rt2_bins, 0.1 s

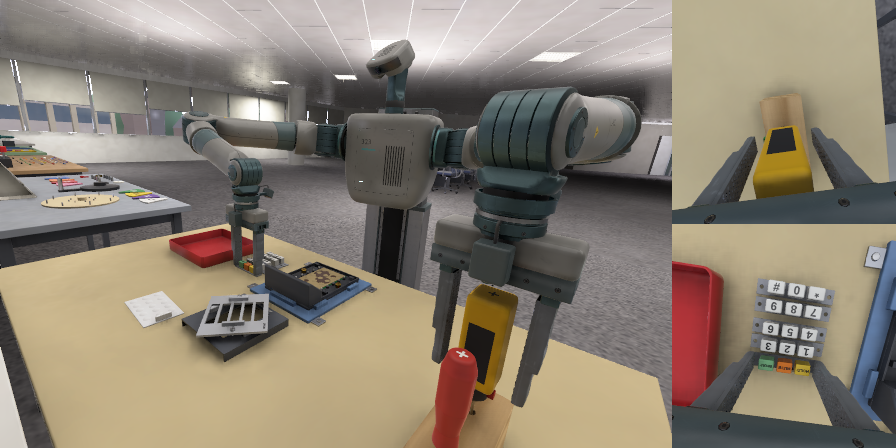R 504 -231 17, 0 -1 -100, 19 98 0, 82. L 761 364 131, 0 0 -100, 25 97 0, 77. Base. Camera 1103 351 376, -85 -44 -27, -47 88 5

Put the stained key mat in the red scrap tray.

0 128 130 138 128 128 128 92 128 128 128 128 128 128 102 128 128 128
